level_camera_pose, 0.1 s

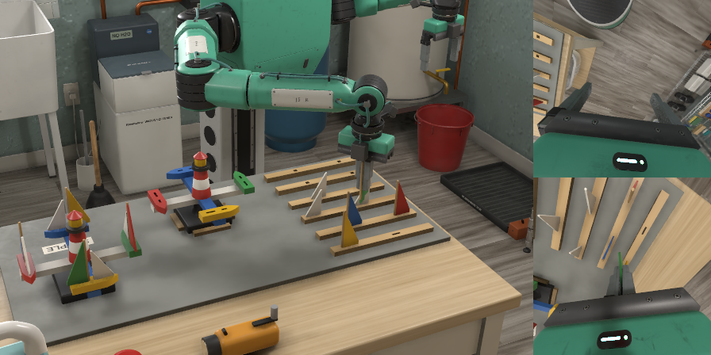R 219 837 1497, 1 100 0, 87 -1 -49, 3. L 471 739 2001, 0 100 1, 78 -1 62, 110. Base. Camera 1833, 0 48 88, 100 -1 0
R555709624501600500587499451003 L618685750500600501578499562110 B500500500

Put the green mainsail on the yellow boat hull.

R548706624501600500595499470000
